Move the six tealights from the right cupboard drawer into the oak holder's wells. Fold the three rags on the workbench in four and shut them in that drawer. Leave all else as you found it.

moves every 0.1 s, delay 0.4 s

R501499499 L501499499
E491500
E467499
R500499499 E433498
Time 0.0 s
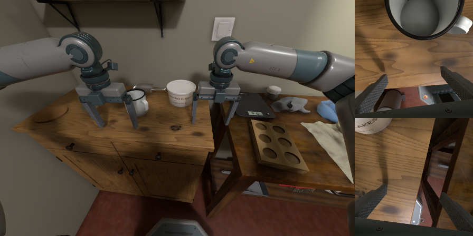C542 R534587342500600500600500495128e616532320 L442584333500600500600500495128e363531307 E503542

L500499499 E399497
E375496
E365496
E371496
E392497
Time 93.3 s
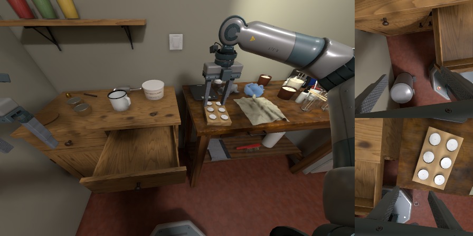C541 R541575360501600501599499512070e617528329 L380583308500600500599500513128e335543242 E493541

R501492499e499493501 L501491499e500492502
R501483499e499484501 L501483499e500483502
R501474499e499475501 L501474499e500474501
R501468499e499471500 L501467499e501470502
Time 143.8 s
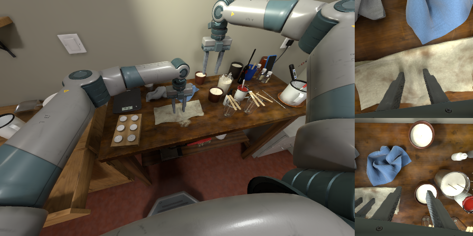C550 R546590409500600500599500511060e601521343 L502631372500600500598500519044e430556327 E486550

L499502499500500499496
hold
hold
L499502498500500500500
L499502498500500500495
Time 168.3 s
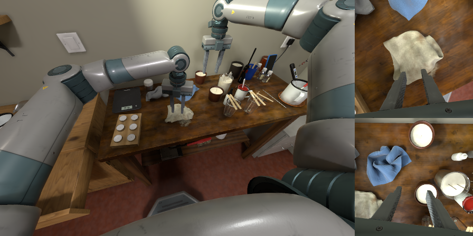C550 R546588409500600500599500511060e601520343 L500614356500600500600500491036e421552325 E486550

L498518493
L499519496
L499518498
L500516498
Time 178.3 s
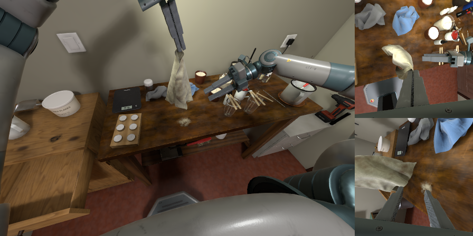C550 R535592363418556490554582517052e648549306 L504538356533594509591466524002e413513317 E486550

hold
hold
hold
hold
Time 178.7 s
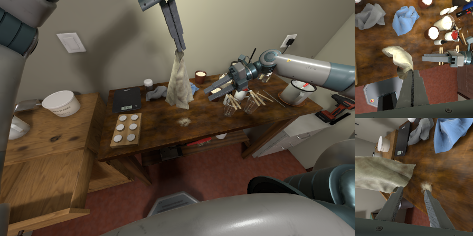C550 R535592363418556490554582517052e648549306 L504538356533594509591466524002e413513317 E486550

hold
hold
hold
hold
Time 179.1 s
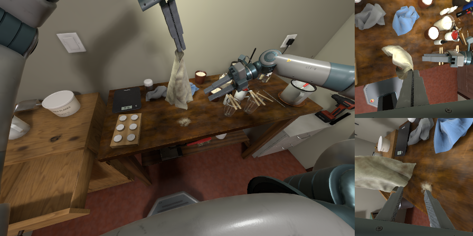C550 R535592363418556490554582517052e648549306 L504538356533594509591466524002e413513317 E486550

hold
hold
hold
hold
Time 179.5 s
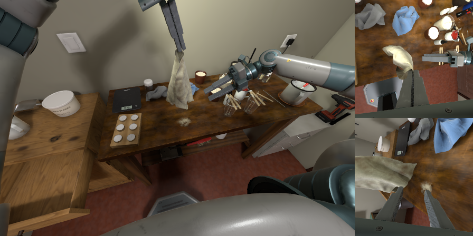C550 R535592363418556490554582517052e648549306 L504538356533594509591466524002e413513317 E486550

hold
hold
R490499491501501501494
R481500483501502502489
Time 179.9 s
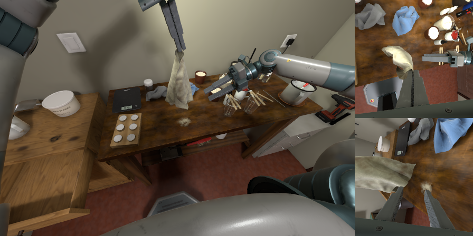C550 R535592363418556490554582517052e648549306 L504538356533594509591466524002e413513317 E486550

R473500476502503502500e501499497
R471500474502504503496e500499498
R470499474502504503500e500499500
R471500474502504503495e498499501
R471500474502503502500
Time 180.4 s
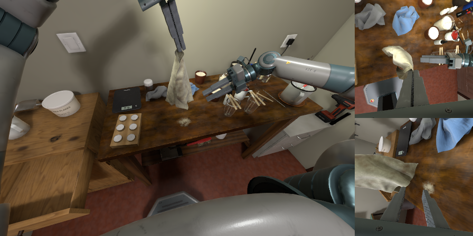C550 R532593360417555492553583517041e648549306 L504538356533594508591466524002e413513317 E486550

R472500475502503502500
R480499482501502502500
hold
hold
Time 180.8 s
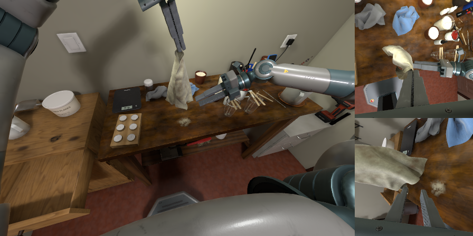C550 R522593352415553497552584517032e649549305 L504538356533594509591466524002e413513317 E486550

R499499498
hold
hold
hold
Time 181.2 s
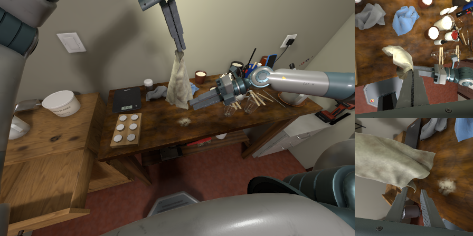C550 R516593346414551499550585516032e648548306 L504538356533594509591466524002e413513317 E486550

R492502498
R486506498500500500503
R480509498
R479509498
R479509498
R481509498
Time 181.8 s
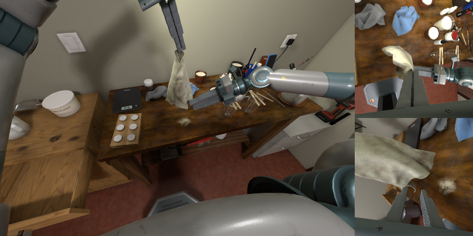C550 R516593346414551499550585516032e648548307 L504538356533594509591466524002e413513317 E486550

R486506498
hold
hold
hold
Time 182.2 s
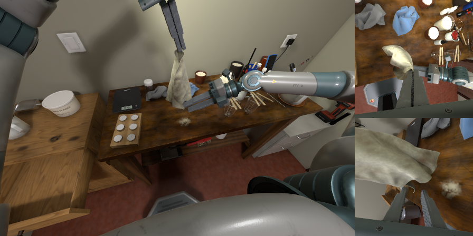C550 R509597346414551499550585516035e644548313 L504538356533594509591466524002e413513317 E486550

hold
hold
hold
hold
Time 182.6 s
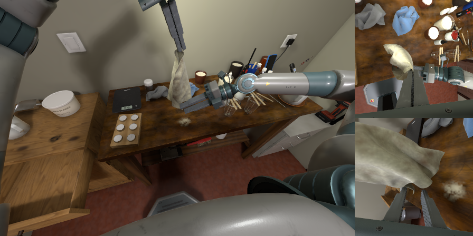C550 R506598346414551499550585516035e642548316 L504538356533594509591466524002e413513317 E486550

hold
hold
hold
hold
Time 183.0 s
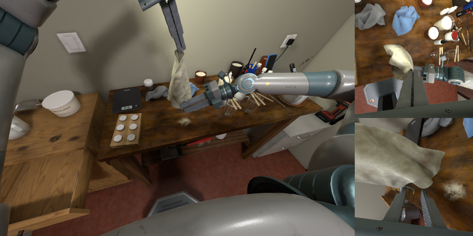C550 R506598346414551499550585516035e642548316 L504538356533594509591466524002e413513317 E486550

hold
hold
hold
hold
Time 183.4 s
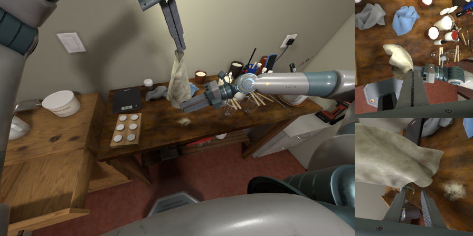C550 R506598346414551499550585516035e642548316 L504538356533594509591466524002e413513317 E486550

hold
R504498498500501499496
R509497498500501499491
R513496498
R514495498501500500494
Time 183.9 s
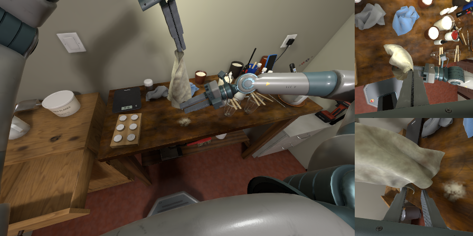C550 R506598346414551499550585516035e642548316 L504538356533594509591466524002e413513317 E486550

R514496498
R513496499
R509497499
hold
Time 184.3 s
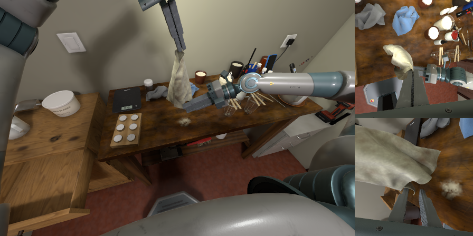C550 R509598346414551500551585516020e644548313 L504538356533594509591466524002e413513317 E486550

hold
hold
hold
hold
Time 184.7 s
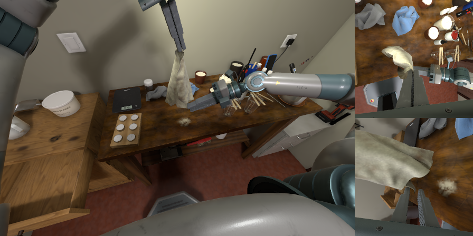C550 R514597346414551500551585516020e647549309 L504538356533594509591466524002e413513317 E486550

hold
hold
hold
hold
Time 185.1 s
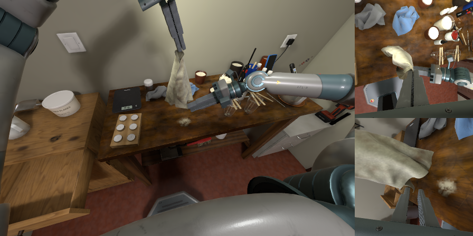C550 R514597346414551500551585516020e647549309 L504538356533594509591466524002e413513317 E486550

hold
R495501499
R490504499
R485506499
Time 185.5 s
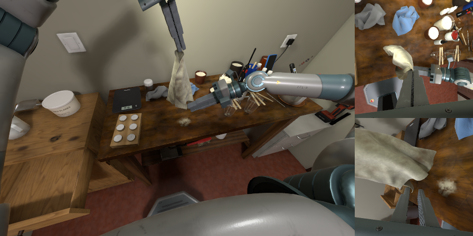C550 R514597346414551500551585516020e647549309 L504538356533594509591466524002e413513317 E486550

R484507499
R484506499e487497516
R485506498500499500500
R490504498
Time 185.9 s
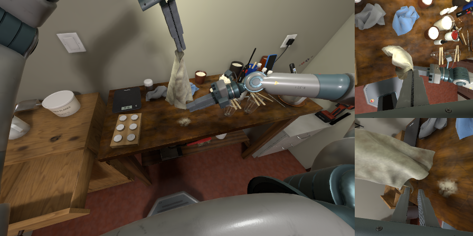C550 R512597346414551500551585516020e646549310 L504538356533594509591466524002e413513317 E486550

R494502499
R498500499
hold
hold
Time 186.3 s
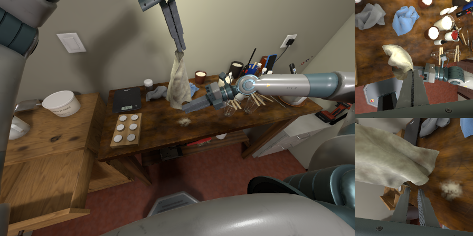C550 R507600346414551500550585516020e643549315 L504538356533594509591466524002e413513317 E486550

hold
hold
hold
hold
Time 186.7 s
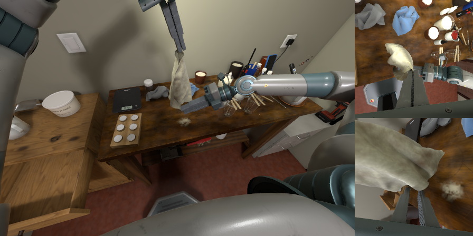C550 R506601346414551499550585517020e642549316 L504538356533594509591466524002e413513317 E486550

hold
hold
hold
hold
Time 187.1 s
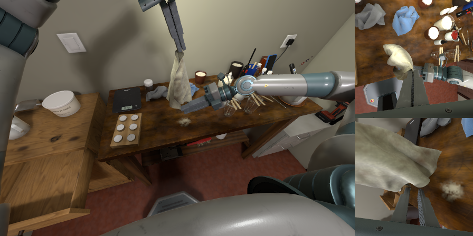C550 R506601346414551499550585517020e642549316 L504538356533594509591466524002e413513317 E486550

hold
hold
hold
hold
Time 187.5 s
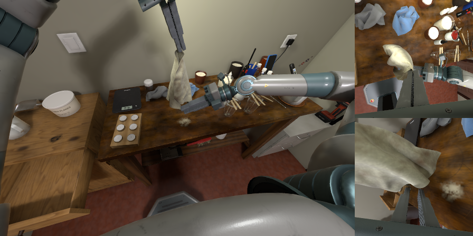C550 R506601346414551499550585517020e642549316 L504538356533594509591466524002e413513317 E486550

hold
hold
hold
hold
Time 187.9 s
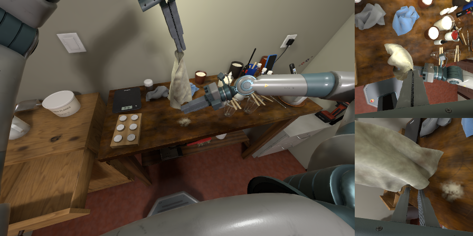C550 R506601346414551499550585517020e642549316 L504538356533594509591466524002e413513317 E486550

hold
hold
hold
R510493496
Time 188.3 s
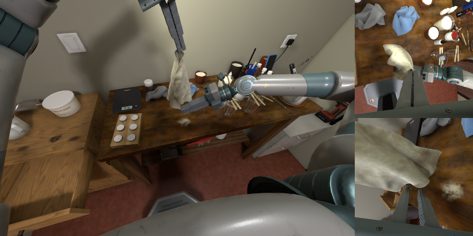C550 R506601346414551499550585517020e642549316 L504538356533594509591466524002e413513317 E486550

R521487494
R528482493
R527482492499501500503 L500499498
R520486493493504501500
R512491495487507503500
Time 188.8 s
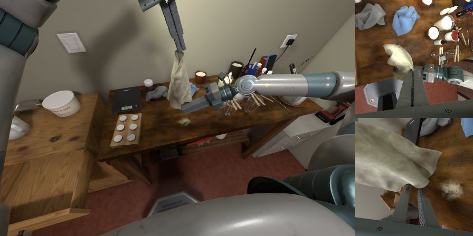C550 R508600346414551499551585517020e642549315 L504538356533594508591466524002e413513317 E486550

R505495497483510505500
R502497498481511506505
R500498498481511506500
R499499497481511506500
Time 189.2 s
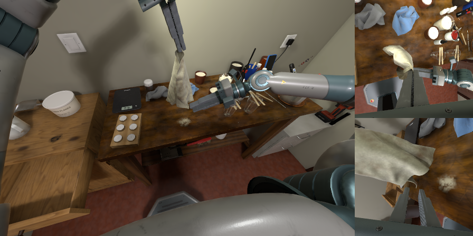C550 R517595344414551500550586512023e649549306 L504538356533594509591466524002e413513318 E486550

R499498498481511505500
R499498498481511505505
R499498498481512505500
R499499498481512506500
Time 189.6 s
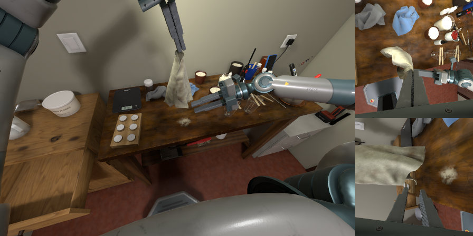C550 R518594344411546500545589490028e651550302 L504538356533594508591466524002e413513317 E486550

R499499498481512506500
R500498498481511506505
R500498498481511506500
R500498499481511506500
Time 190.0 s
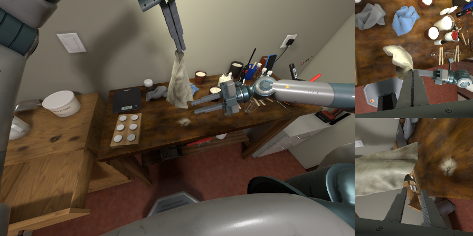C550 R518594343408540503536585462033e652551300 L504538356533594509591466524002e413513317 E486550

R499499498481511505500
R499499499481511505505
R499499499481512505500
R500499499481512506500
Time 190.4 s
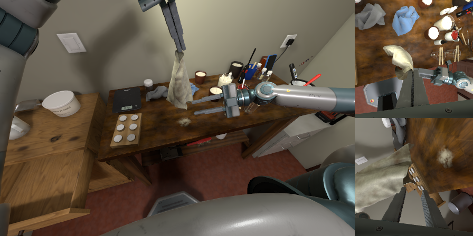C550 R518593343406534507523576439038e653552298 L504538356533594509591466524002e413513317 E486550

R500498498481512506500
R500498499481511506505
R500498499482511505500
R500499499481511505500
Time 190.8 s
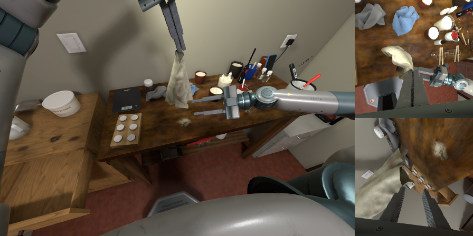C550 R518594344406531512509561421043e654553296 L504538356533594509591466524002e413513317 E486550

R500499499481511505500
R500499499481512506505
R500499499481512506500
R500499498481511506500
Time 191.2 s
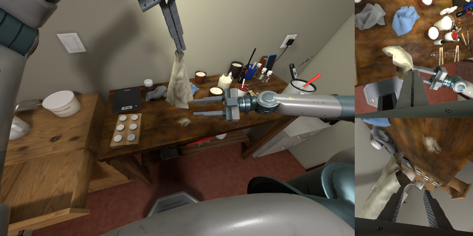C550 R518593344406528519495542409048e655553294 L504538356533594509591466524002e413513318 E486550

R500499499481511505500
R500499498482511505500
R499498498488508503500
R500499498493504501503
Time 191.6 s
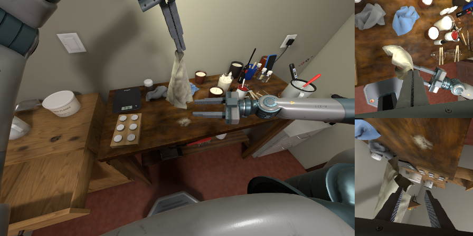C550 R519594344407526525480520404053e655553292 L504538356533594509591466524002e413513318 E486550

R499499498498501500500
hold
hold
hold
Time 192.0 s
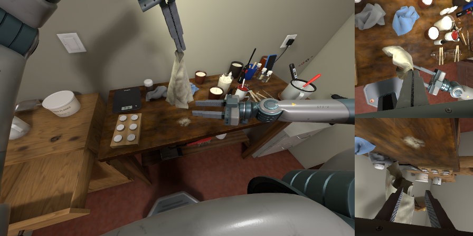C550 R519594344408526531468501405053e655551293 L504538356533594509591466524002e413513318 E486550

hold
hold
hold
hold
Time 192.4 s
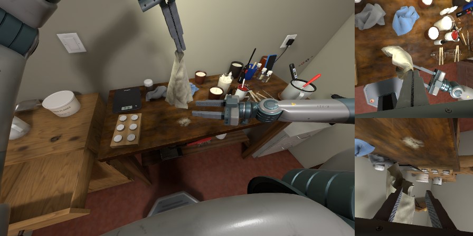C550 R519594344409527531468500405056e655550293 L504538356533594509591466524002e413513318 E486550

R500497498
hold
hold
hold
hold
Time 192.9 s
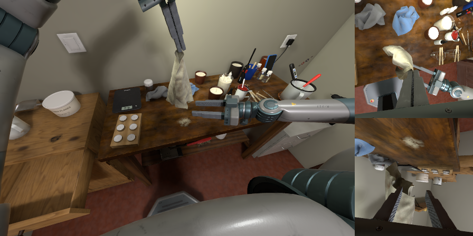C550 R519594344409527531468500405056e655550293 L504538356533594509591466524002e413513318 E486550

hold
hold
R498498499500500500496
R493500501
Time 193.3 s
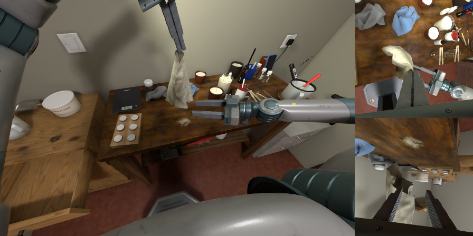C550 R519594344409526531468500405056e655550293 L504538356533594509591466524002e413513318 E486550

R486502504500500500495
R481503506
R479504507500500500497
R479504507
R479504507501500500496
R479504507
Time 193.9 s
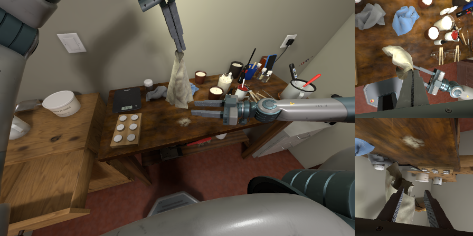C550 R517594345409526531468500405049e654550296 L504538356533594509591466524002e413513318 E486550

R480504507
R486503505
R492501502
hold
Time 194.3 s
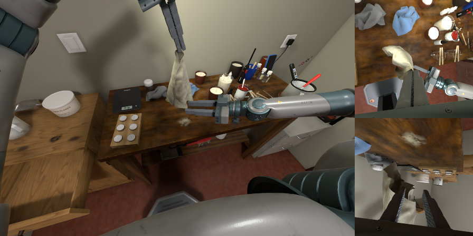C550 R511596347408526530468500405042e649550305 L504538356533594509591466524002e413513317 E486550

hold
hold
hold
hold
